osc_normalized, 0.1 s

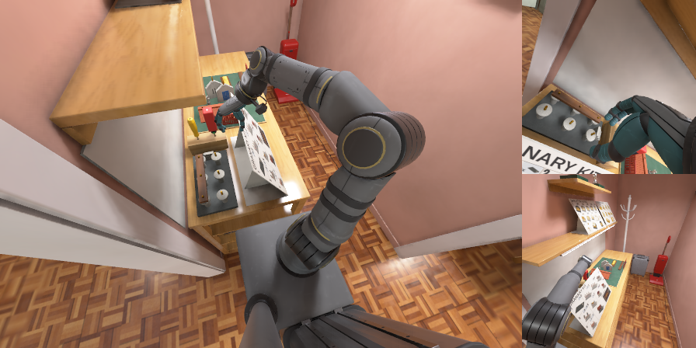R 444 121 312, 0 0 -100, 27 96 0, 45, tips 12 10 105, 18 68 105, 4 68 105. Base. Head -15 58. Camera 6 141 715, 51 -14 -85, -26 -97 0

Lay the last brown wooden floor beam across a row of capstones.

[0.009, -0.136, -0.031, -0.001, -0.005, -0.032, -0.14, 0.000, 0.000, 0.000, 0.000, 0.000, 0.000, 0.000, 0.000, 0.000, 0.000, 0.000, 0.000, 0.000, 0.000]
